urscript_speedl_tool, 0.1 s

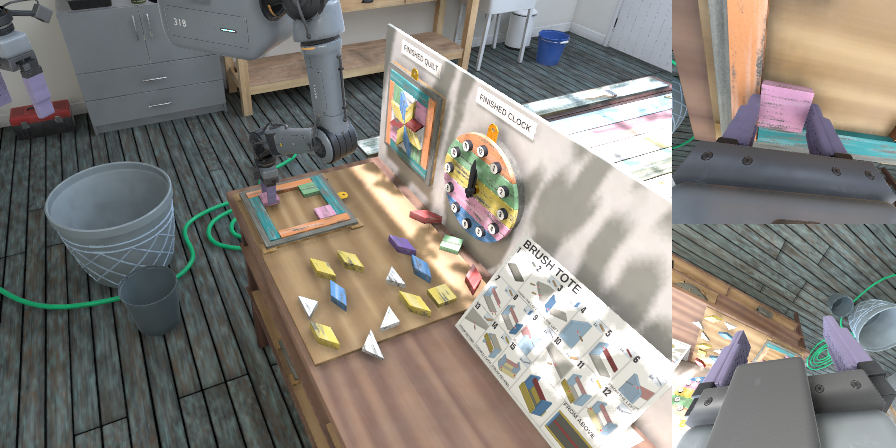R -547 399 822, 0 100 0, -91 0 41, 94. L -216 983 1361, 1 100 0, 40 0 -92, 56. Base. Camera 1034, 0 63 78, 100 -1 0

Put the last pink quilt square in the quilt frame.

speedl(in_tool([0.000, 0.000, 0.000, 0.00, 0.00, 0.00]), a=5) # right
rq_move(0) # right
speedl(in_tool([-0.006, 0.001, 0.003, 0.00, 0.00, 0.00]), a=5) # left
rq_move(62) # left
set_base([0.000, 0.000, 0.00])
